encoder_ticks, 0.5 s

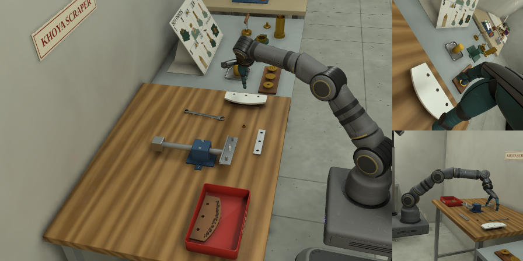R joints 30 39 8 52 -36 72 56, 525 -321 137, -10 2 -99, 22 -97 -4, 81, tips 13 -7 104, 18 86 105, 3 86 106. Torso joints 461. Base. Camera 272 1031 1023, 25 -73 -63, -96 -28 -6
2394,2495,2134,2644,1635,2872,2688,81,13,-7,104,18,86,105,3,86,106,461,0,0,2048

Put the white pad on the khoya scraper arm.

2391,2558,2073,2708,1619,2758,2888,80,13,-7,104,18,86,106,4,86,106,462,0,0,2048
